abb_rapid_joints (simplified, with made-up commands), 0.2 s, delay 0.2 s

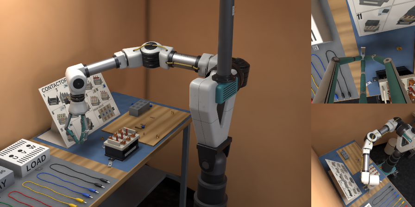R joints 97 -5 -107 54 -77 79 4, 579 178 886, 0 0 -100, -59 -80 0, 4, tips 0 -10 198, 7 5 199, -6 3 199. Torso joints 336. Base. Camera -694 1411 1886, 52 -74 -42, -81 -58 2
MoveAbsJ [96.7,-5.4,-106.7,53.9,-76.9,78.5,3.9], v10, fine, tool0;
g_MoveTo 4.3;
Set_thumb [0.0,-10.3,198.3];
Set_index [7.2,5.2,199.0];
Set_middle [-5.7,3.0,198.7];
Set_torso [335.8];
Set_base [0.0,0.0,0.0];

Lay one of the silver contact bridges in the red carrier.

MoveAbsJ [103.7,3.0,-105.1,73.4,-75.3,79.8,8.8], v400, fine, tool0;
g_MoveTo 0.0;
Set_thumb [0.0,-1.4,195.4];
Set_index [-4.7,-3.7,193.9];
Set_middle [6.3,-3.0,193.7];
Set_base [0.0,0.1,0.0];
